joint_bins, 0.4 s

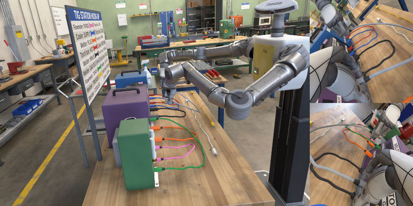R joints 59 61 -49 100 100 -63 -43, 677 -220 189, 17 1 -99, 9 100 2, 4, tips 17 36 122, 19 64 122, 7 48 68, -11 47 60. L joints 58 36 -40 99 79 -76 -29, 678 54 192, 17 0 -99, -4 100 -1, 4, tips 18 -37 122, 20 -65 122, 7 -49 68, -11 -47 60. Torso joints 800. Base. Camera 778 1216 650, -1 -93 -36, -99 5 -9

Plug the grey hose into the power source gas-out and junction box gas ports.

128 106 123 90 124 128 104 0 128 128 128 128 128 128 128 128 128 128 128 128 130 114 122 88 126 139 99 0 128 128 128 128 128 128 128 128 128 128 128 128 128 128 128 128
